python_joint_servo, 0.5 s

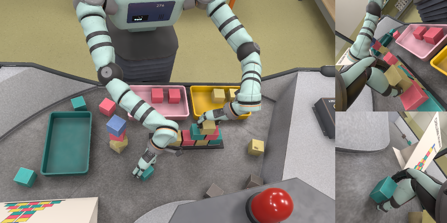R joints 85 14 -55 39 60 -109 136, 702 -125 39, 0 0 -100, 50 -87 0, 64, tips 13 0 105, 18 78 106, 4 77 105. L joints 76 43 -38 70 130 -104 -33, 610 138 145, 1 0 -100, 17 98 0, 45, tips 12 -10 105, 18 -68 105, 3 -68 106. Torso joints 124. Base. Camera 1037 -256 1031, -49 24 -84, 25 96 13
right.servo_j([1.480, 0.252, -0.953, 0.684, 1.049, -1.911, 2.372])
right.gripper.move(0.064)
right.move_thumb(0.013, 0.000, 0.105)
right.move_index(0.018, 0.078, 0.106)
right.move_middle(0.004, 0.077, 0.105)
left.servo_j([1.320, 0.753, -0.670, 1.219, 2.266, -1.807, -0.580])
left.gripper.move(0.045)
left.move_thumb(0.012, -0.010, 0.105)
left.move_index(0.018, -0.068, 0.105)
left.move_middle(0.003, -0.068, 0.106)
torso.move(0.124)
base.move(0.000, 0.000, 0.000)

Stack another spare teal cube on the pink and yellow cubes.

right.servo_j([1.477, 0.249, -0.957, 0.675, 1.041, -1.895, 2.367])
right.gripper.move(0.031)
right.move_thumb(0.013, 0.024, 0.103)
right.move_index(0.018, 0.059, 0.105)
right.move_middle(0.004, 0.063, 0.104)
left.servo_j([1.317, 0.753, -0.670, 1.221, 2.263, -1.806, -0.581])
left.gripper.move(0.052)
left.move_thumb(0.012, -0.006, 0.105)
left.move_index(0.018, -0.071, 0.105)
left.move_middle(0.003, -0.071, 0.106)
